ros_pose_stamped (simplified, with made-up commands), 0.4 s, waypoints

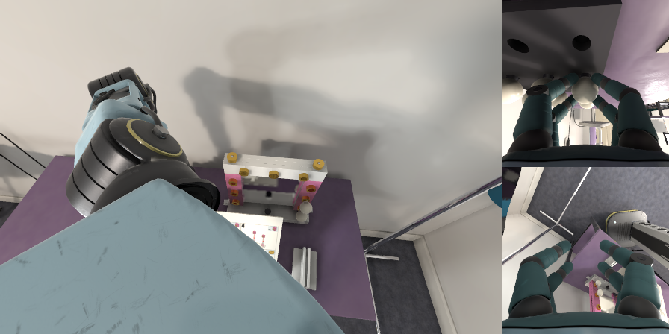R 463 -260 1120, 0 0 -100, -100 9 0, 39, tips 18 -27 131, 19 28 131, -19 27 131, -19 -27 131. L 50 571 784, -42 45 -79, -72 -69 -1, 17, tips 19 16 132, 19 -17 131, -19 -18 132, -19 17 131. Base. Head 52 56. Camera 96 57 1541, 34 44 -83, 79 -61 0
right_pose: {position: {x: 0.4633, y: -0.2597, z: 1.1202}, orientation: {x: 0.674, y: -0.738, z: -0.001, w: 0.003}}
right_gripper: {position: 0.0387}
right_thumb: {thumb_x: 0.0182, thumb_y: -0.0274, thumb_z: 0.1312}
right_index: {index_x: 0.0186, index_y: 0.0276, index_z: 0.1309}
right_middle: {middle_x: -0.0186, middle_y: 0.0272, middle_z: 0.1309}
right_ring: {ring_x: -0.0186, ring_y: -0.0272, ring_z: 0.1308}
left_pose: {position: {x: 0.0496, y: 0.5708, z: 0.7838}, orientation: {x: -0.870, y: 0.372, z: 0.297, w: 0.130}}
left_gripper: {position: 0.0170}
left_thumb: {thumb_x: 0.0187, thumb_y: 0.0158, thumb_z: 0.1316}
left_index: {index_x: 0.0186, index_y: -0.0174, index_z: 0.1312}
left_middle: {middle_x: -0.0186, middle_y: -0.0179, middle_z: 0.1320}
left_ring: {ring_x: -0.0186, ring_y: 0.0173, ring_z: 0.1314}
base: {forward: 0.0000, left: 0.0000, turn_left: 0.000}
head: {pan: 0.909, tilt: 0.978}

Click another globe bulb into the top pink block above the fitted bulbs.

right_pose: {position: {x: 0.4635, y: -0.2596, z: 1.1201}, orientation: {x: 0.674, y: -0.738, z: -0.001, w: 0.003}}
right_thumb: {thumb_x: 0.0180, thumb_y: -0.0275, thumb_z: 0.1312}
right_index: {index_x: 0.0186, index_y: 0.0273, index_z: 0.1309}
right_middle: {middle_x: -0.0186, middle_y: 0.0275, middle_z: 0.1310}
right_ring: {ring_x: -0.0186, ring_y: -0.0275, ring_z: 0.1309}
left_pose: {position: {x: 0.0497, y: 0.5708, z: 0.7836}, orientation: {x: -0.870, y: 0.372, z: 0.297, w: 0.130}}
left_gripper: {position: 0.0000}
left_thumb: {thumb_x: 0.0187, thumb_y: 0.0084, thumb_z: 0.1283}
left_index: {index_x: 0.0186, index_y: -0.0072, index_z: 0.1273}
left_middle: {middle_x: -0.0186, middle_y: -0.0054, middle_z: 0.1267}
left_ring: {ring_x: -0.0186, ring_y: 0.0058, ring_z: 0.1269}
head: {pan: 0.906, tilt: 0.978}
